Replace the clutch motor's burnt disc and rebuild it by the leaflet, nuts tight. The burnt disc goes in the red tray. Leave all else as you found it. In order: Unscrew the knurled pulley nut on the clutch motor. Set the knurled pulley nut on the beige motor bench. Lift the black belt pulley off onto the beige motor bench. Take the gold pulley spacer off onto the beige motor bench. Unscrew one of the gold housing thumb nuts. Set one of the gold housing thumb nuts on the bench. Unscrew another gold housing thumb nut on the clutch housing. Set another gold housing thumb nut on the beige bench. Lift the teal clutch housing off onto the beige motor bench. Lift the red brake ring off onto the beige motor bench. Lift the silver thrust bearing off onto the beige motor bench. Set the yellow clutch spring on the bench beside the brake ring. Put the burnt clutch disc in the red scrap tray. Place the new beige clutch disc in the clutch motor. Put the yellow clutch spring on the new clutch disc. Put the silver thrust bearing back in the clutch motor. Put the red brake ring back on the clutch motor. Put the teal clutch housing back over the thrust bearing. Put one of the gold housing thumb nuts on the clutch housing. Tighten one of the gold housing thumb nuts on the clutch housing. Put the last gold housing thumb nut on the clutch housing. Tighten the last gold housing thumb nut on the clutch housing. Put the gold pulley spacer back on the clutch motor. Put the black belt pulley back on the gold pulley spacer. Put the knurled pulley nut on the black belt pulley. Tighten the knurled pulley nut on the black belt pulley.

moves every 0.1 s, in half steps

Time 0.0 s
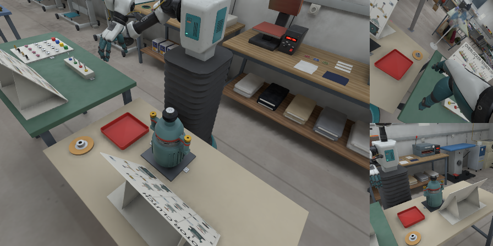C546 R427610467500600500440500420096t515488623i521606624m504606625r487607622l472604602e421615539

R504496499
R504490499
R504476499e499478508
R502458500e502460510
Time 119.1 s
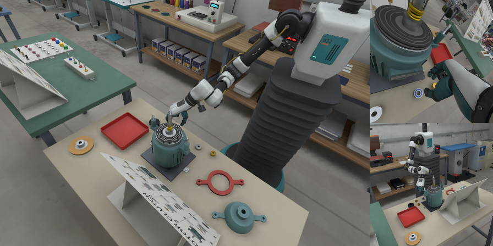C546 R503664411501600496401500487032t515524624i524570625m507571625r490540566l479539559e575629481

R446366467486460498500i500501500
R447366463484458496500
R450364458485460494500
R453366452485460494500
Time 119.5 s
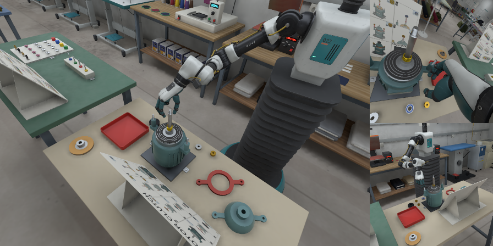C546 R494643405504599488406500465034t515522624i524571625m507571625r490540566l479539559e557613485

R460366445485460492500
R469372440485460492500
R486386433487462492500
R509412431489466492500
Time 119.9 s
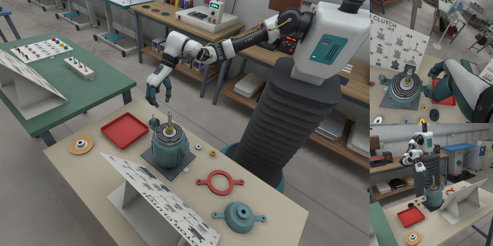C546 R487617393515597481420500439034t515522624i524571625m507571625r490540566l479539559e548603472

R530456436491472493500
R543500446493476495500
R544556462495480495500
R538594476495484495500
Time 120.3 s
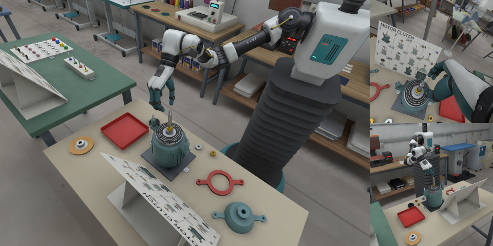C546 R493615382522595479432500427034t515522624i524571625m507571625r490540566l479539559e549605462

R524612490496490497500
R513604496
R504578499
R504552501t500505500i500494500m500494500
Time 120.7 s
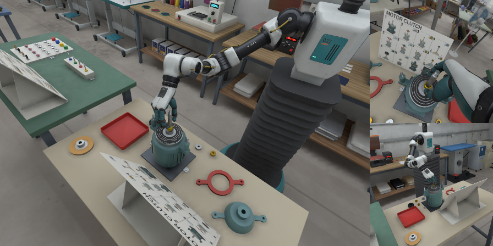C546 R496634381525595479436500424034t515522624i524571625m507571625r490540566l479539559e554612464

R502524500t500501500i500499500m500499500
R504508503500500500500t500506499i500497499m500498499r500500499l500500499
Rt500504500i500495500m500495500r500500501l500500501
Ri500496500m500496500r500500501
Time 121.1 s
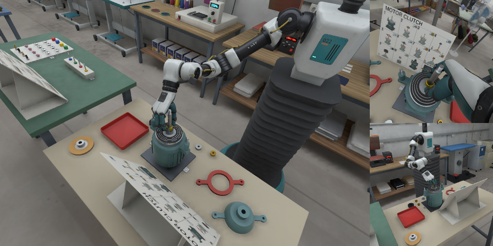C546 R496638381525595479435500424027t515526624i524568625m507568625r490540565l479539559e555613464

R502494500t500502501i500496501m500496501r500500501l500500501
Rt500499500i500498500m499500500
Rt500503499m500498499r500500499l501500499
Rt500508497i499497498m500496498r500500497l501500497
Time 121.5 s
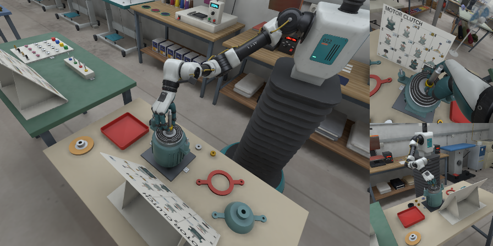C546 R496638381525595479435500424022t515527624i524563626m506564625r490540566l478539560e555613464

Rt501508498
Rt500506499i500497499r500500497l501500497
Rr500500497l501500497
hold
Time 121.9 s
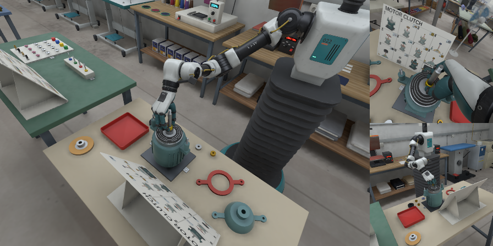C546 R496638381525595479435500424020t515529624i524563625m507564625r490540562l479539556e555613464

Rm499496499r500500497l500500498
Rt501507499r500501497l500500498
hold
R504482501i499497499r500501498l500501498
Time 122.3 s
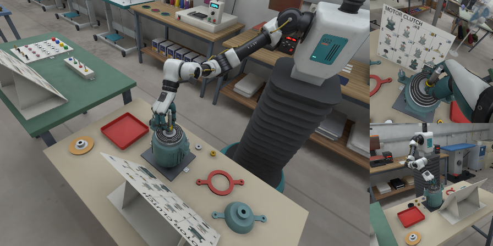C546 R496638381525595479435500424019t516529624i524563625m506564625r490541559l479539553e555613464

R504456501t500507498i499496499m500495498r500501498
R502428500t500508498
R502410500r500501498l500501499
R504402501
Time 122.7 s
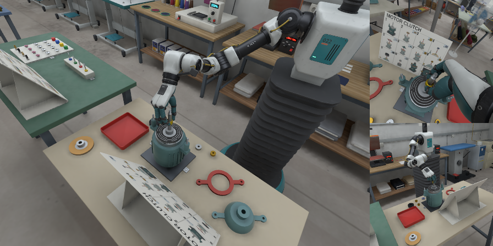C546 R496628381525595479435500424019t516529624i524562625m506563625r490542557l478541552e552610464

R504400501t500509498r500501499l500501499
R508400501m500495499
R514398502
R536410506m500494498
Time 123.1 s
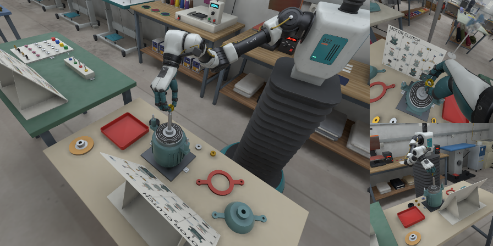C546 R497610381525595479435500424018t516530624i524563625m506563625r490542556l478542551e548603461

R566434506
R596476507500504500500
R617524504500510500500
R622568497500514498500
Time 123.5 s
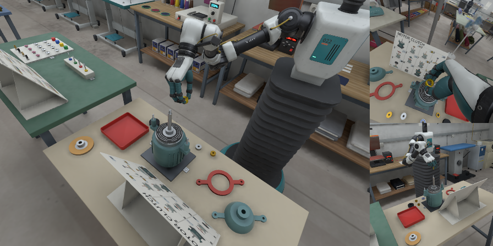C546 R512604382523595478433499426018t516530624i524562625m506563625r490542556l478542551e549605468

R613598489500514498500
R594618482500516498500
R574632479500516500500
R556638476500516500500
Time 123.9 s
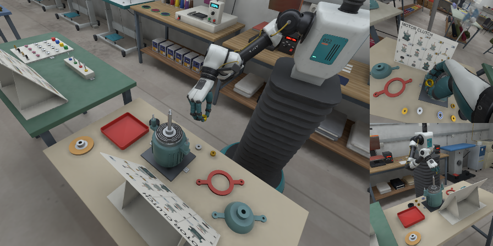C546 R528621380522595476427500432018t516530624i524562625m506563625r490542556l478542551e566624468

R544644477500516500500
R532646475500516500500
R524648475500516500500
R514648474500516500500
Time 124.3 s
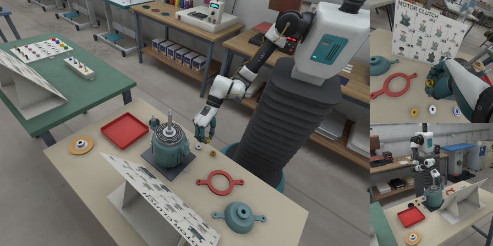C546 R536649375520594474420500440018t516530624i524562625m506563625r490542556l478542551e589637463

R508650477500516500500
R503642480500512502500
R500622488t499510497
R499590494500502502500
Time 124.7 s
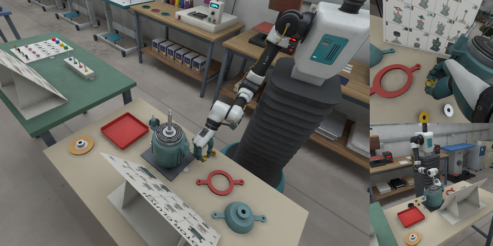C546 R537679371518595472415500447018t515530624i524562625m506563625r490542556l478542551e599640460

R498560498
R500532498
hold
hold
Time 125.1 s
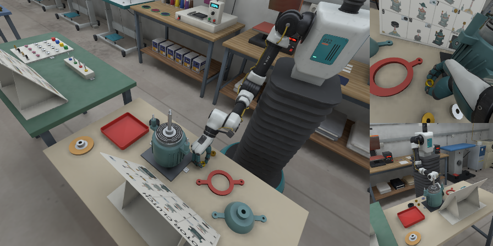C546 R537687370517595472415500447018t515530624i524562625m506563625r490542556l478542551e600640459

hold
hold
hold
R500500500
hold
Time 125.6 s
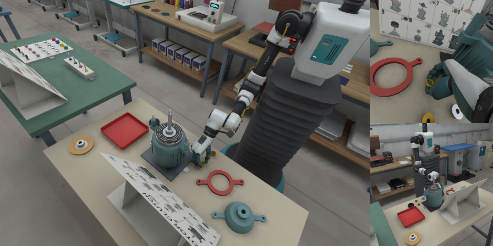C546 R537688370517595472415500447018t515529624i524562625m506563625r490542556l478542551e600640459

hold
hold
Rt500505499i500499500m500497499
R500498500t500501500i500500501m500499500
Rt500498500i500502500m500502500
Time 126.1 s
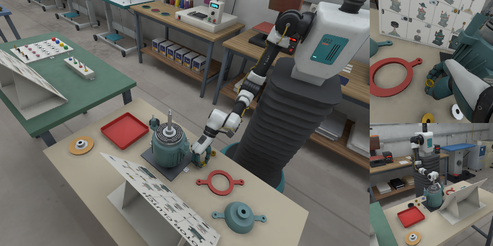C546 R536688370517595472415500447019t515529624i524563625m506563625r490542556l478542551e600640459

R502496500t500496500i500504500m500505500
R502488500i500504499
R502472498
R506446489i500502500m500502500r500498502l500499502
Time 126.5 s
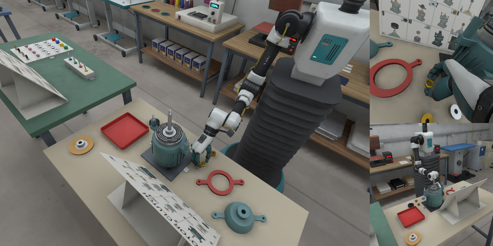C546 R536685370517595472415500448028t515525624i524567625m506568625r490542556l478542551e600640459

R514420476t500495500i500506501m500506501r500498506l501497503
R524396451500496500500t500492500i500509501m500508501l501498505
R531380432500492500500t500493500
R531370418500488500500r500500502l500500502
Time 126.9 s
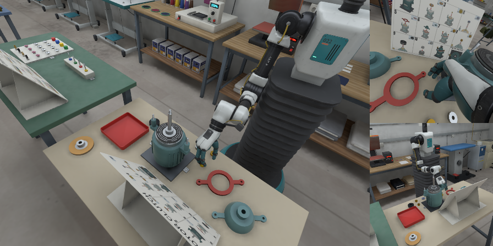C546 R540666361518594472416500445043t515518624i524575626m506575626r490540562l479539556e601639451

R525368419500486500500r500500502l500500502
R511362427500486500500r500500502
R497358441500486500500r500500502l500500502
R475356464500486500500r500500502l500500502
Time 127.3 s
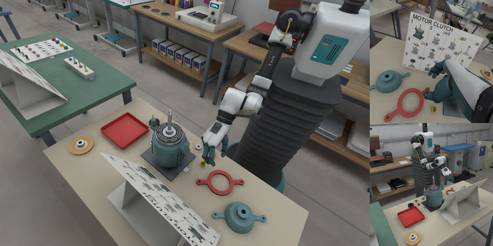C546 R542641347520594474422500438044t515517624i524576626m506576626r490540564l478539558e598632433

R453362491500486500500
R428374523500486500500
R410390547500486500500
R398412571500486500500
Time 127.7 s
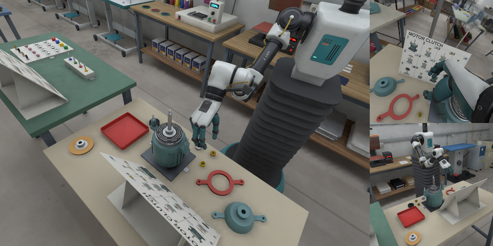C546 R528619352522595476428500431044t515517624i524576626m506576626r490540566l478539559e579622430

R392432584500484500500
R390460596500486500500
R392482598500486500500
R402512596
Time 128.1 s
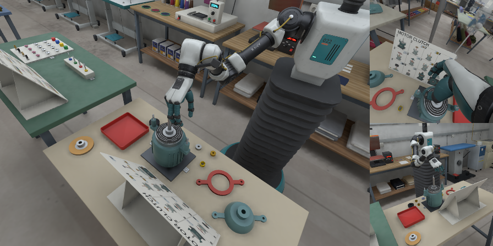C546 R507613369524595479434500425044t515517624i524576626m506576626r490540566l478539559e557611447

R416536586500494500500
R442568562
R466588537
R488604514
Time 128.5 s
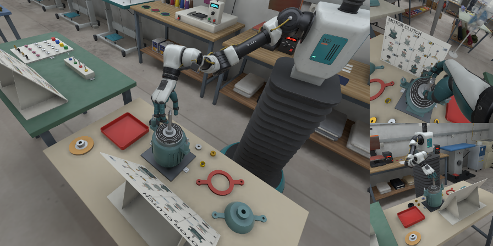C546 R496624380525595480436500423044t515517624i524576626m506576626r490540566l478539559e552609462

R497606506
R502588502
R504560501t500506500i500493500m501493500
R504528501t500512500i500487500m501487500
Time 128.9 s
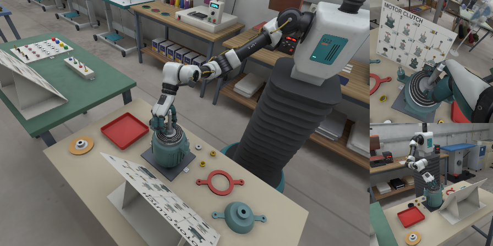C546 R496641380525595479436500423042t515518624i524575626m506574626r490540566l478539559e556614464

Rt500512500
Rt500506500
Rt500504499i499498499m499498499
Rt501512497i499494498m499494497r500500498l501500498
Rt502521493i498490496m499490495r500500497
Rt502522494l501501497
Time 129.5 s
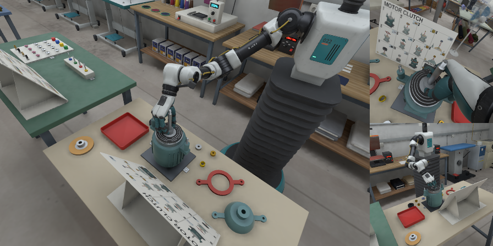C546 R496643380525595479436500424026t515524624i524565625m506566625r490540564l479539558e556614464

Rt502523493i498488497m499489496r500500497
Rr500500497l500500498
Rl500500498
Rm500489496r500500497l500500498
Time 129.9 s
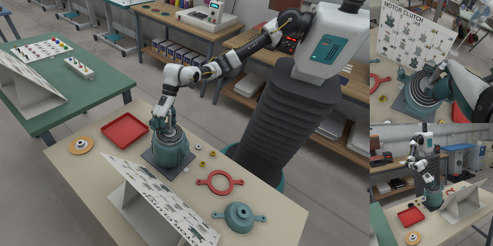C546 R496643380525595479436500423026t515525624i523565626m506566625r491540560l479540555e556614464

hold
Rr500501497l500501498
R502486500
R502464500
R502440500r499501499l500501498
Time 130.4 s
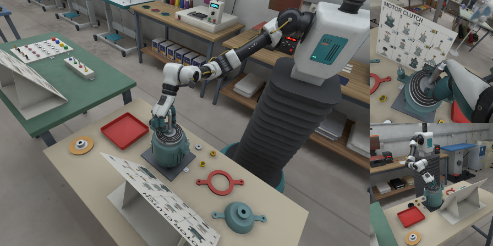C546 R496641380525595479436500424026t515525624i523565626m506566625r491541557l479541552e556614464

R504422501
R504418503
R504418501i499488496r500501499
R502420500
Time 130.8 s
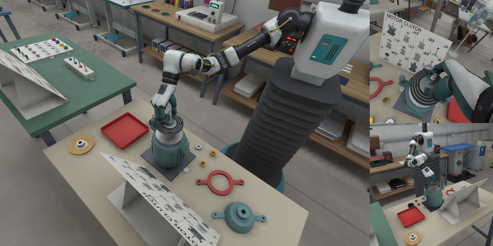C546 R496629381525595479435500424026t515525624i523565626m506566625r490542557l478542551e552610464

R502420500
R504420501
R504422503
R504422503
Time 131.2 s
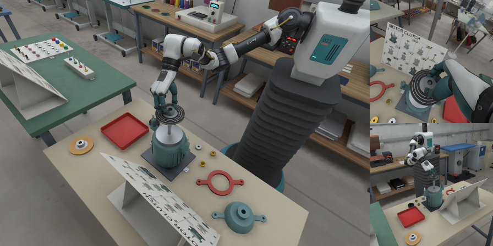C546 R496615380525595479436500424026t515525624i524565626m506566625r490543556l478542551e549605461

R502418502
R504432501
R504456501
hold
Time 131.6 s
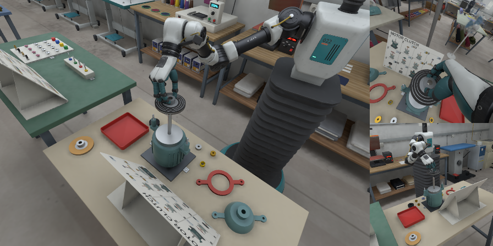C546 R496603381525595479435500424025t515525624i524565626m506566625r490543556l478542551e547600458

hold
R502496500
hold
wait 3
R506494501
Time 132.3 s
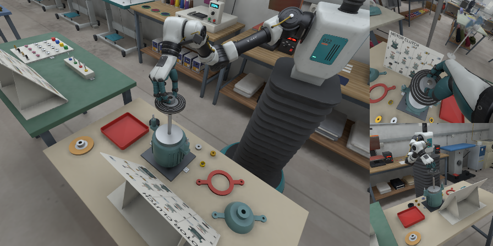C546 R496602380525595479436500424025t515525624i524565626m506566625r490543556l478542551e547600457

hold
hold
R504494503
hold
hold
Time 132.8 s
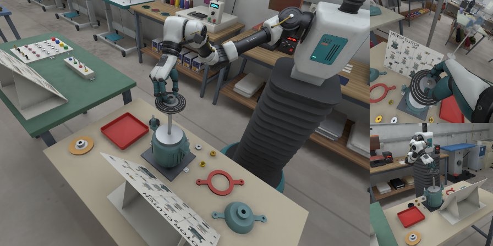C546 R496602381525595479436500424025t515525624i524565626m506566625r490543556l478542551e547600458

B500498501
B502493503
B504484507
B506475511
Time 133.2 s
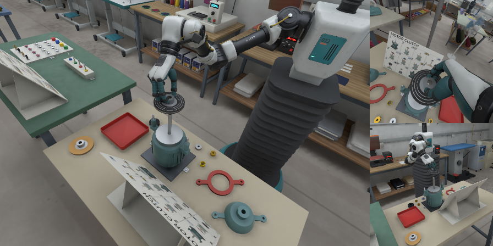C546 R494601379525595480437500423025t515525624i524565626m506566625r490543556l478542551e544600457

B508467515
B510460518
B512453521
B513448524
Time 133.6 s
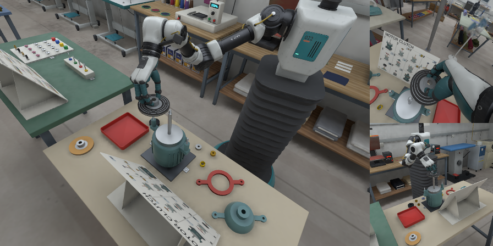C546 R482602376526595481440500420025t515525624i524565626m506566625r490543556l478542551e528600456

B514444526
B515441527
B515440527
B515441527
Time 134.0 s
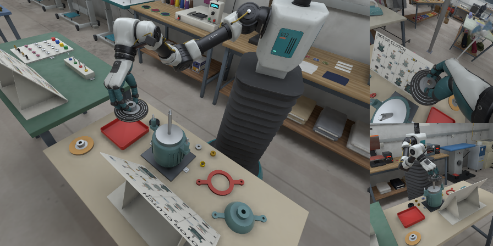C546 R464602368527595483446500416025t515525624i524565626m506566625r490543556l478542551e505600451

B515441527
B515444526
B514447524
B512451522
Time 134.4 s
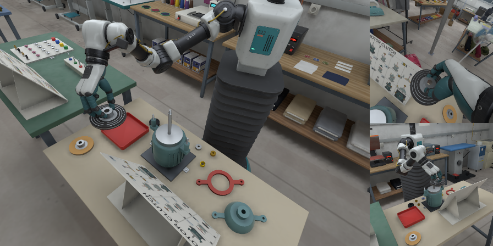C546 R446602358529595485453500411025t515525624i524565626m506566625r490543556l478542551e482600445

B510458519
B509465517
B507472513
B504480509
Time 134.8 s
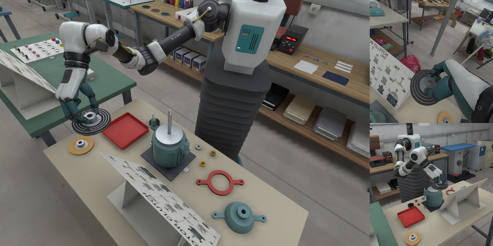C546 R437602353529595486457500410025t515525624i524565626m506566625r490543556l478542551e467600440

B502489505
hold
hold
hold
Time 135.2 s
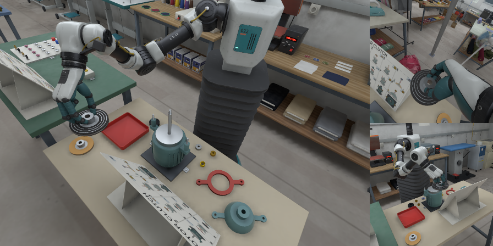C546 R436601352529595487458500409025t515525624i524565626m506566625r490543556l478542551e464600439

hold
hold
hold
Rt503522494i497487496m500489497
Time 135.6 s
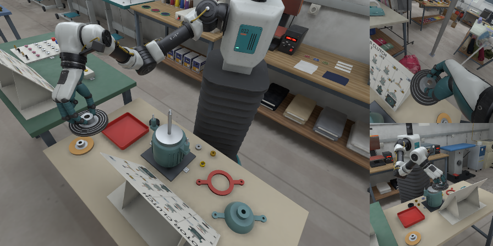C546 R435602352529595487458500409025t515525624i524565626m506566625r490543556l478542551e464600439

hold
hold
hold
hold
R509520509
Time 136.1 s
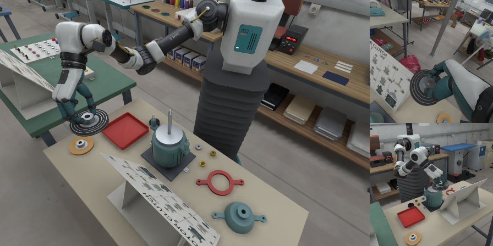C546 R435602352529595487458500409026t515524624i523565626m507565626r490543556l478542551e464600439

R515548521
R523588536500498500500
R527610549500494500500
R529626559500488500500
